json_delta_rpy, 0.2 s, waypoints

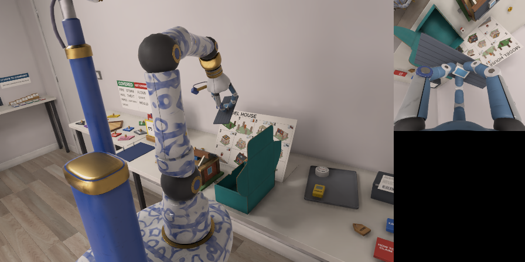R 453 128 1219, 36 4 -93, 88 32 36, 19, tips 0 -16 145, 16 8 145, -16 9 146. Base. Camera -365 -490 1548, 67 64 -38, 66 -75 -10

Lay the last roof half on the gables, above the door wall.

{"arm": {"position": {"x": -1.1, "y": 54.4, "z": -9.0}, "rotation": {"roll": -3.5, "pitch": -2.5, "yaw": 10.1}, "grip": 0.03, "thumb": {"thumb_x": 0.0, "thumb_y": 8.9, "thumb_z": -4.1}, "index": {"index_x": -21.1, "index_y": -7.0, "index_z": -12.0}, "middle": {"middle_x": 20.8, "middle_y": -6.4, "middle_z": -11.0}}}
